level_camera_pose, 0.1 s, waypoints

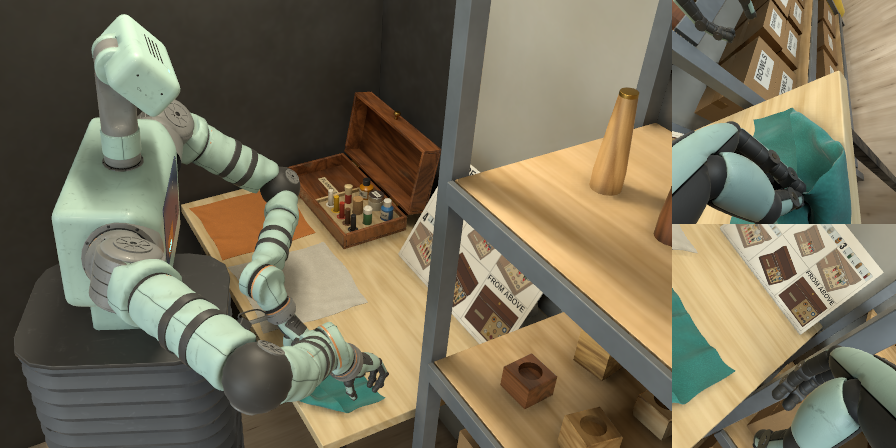R 55 1086 970, 0 100 1, 80 0 60, 29, tips 12 19 104, 18 60 106, 3 61 105. L -72 1165 1111, -8 100 4, -91 -8 40, 0, tips 11 -33 103, 18 -38 104, 2 -40 106. Base. Camera 1218, 0 59 81, 100 0 0
R514771492500600501580500560029t500500500i500500500m500500500 L482791528492600504409492540000t500500500i500500500m500500500 B500500500

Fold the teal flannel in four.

R514771493500600501579500561030t499499500m500501501 L482792528492600504409492540000t503493497i499500499m502498498
